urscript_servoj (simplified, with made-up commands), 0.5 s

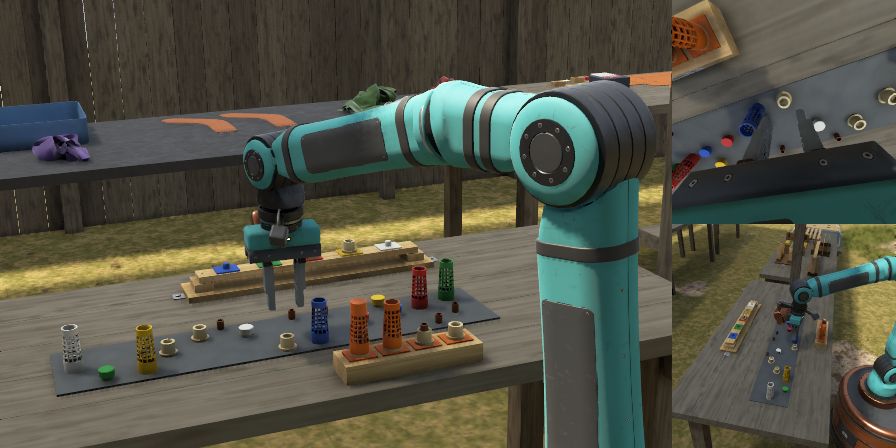R joints -26 0 106 0 74 26, 586 252 83, 0 0 -100, 0 100 0, 34. Camera -786 497 634, 93 -22 -30, -24 -97 -3
servoj([-0.4499, -0.0087, 1.8561, -0.0065, 1.2897, 0.4543])
rq_move(177)

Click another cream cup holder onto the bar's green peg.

servoj([-0.4549, -0.0044, 1.9063, -0.0024, 1.2366, 0.4588])
